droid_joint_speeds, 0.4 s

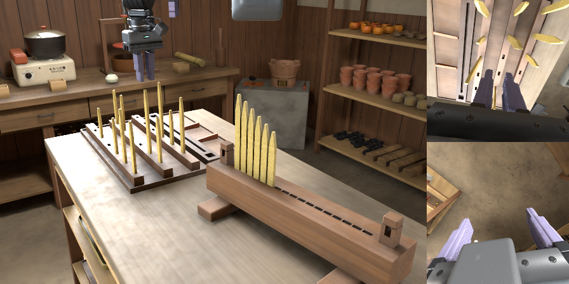R joints -20 121 19 116 -73 24 130, 397 -431 1193, 0 0 -100, 0 -100 0, 94. L joints 19 112 -32 116 -71 13 57, 304 548 1119, 0 0 -100, 78 62 0, 20. Torso joints 692. Base. Camera 20 1610 1376, 9 -92 -39, -100 -9 -1

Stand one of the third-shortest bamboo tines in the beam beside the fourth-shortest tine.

[0.00, 0.00, 0.00, 0.00, 0.00, 0.00, 0.00, 0.00, -0.92, -0.42, 1.19, -0.07, -0.36, -0.25, 0.23, 0.79, 0.000, 0.000, 0.000, 0.000]
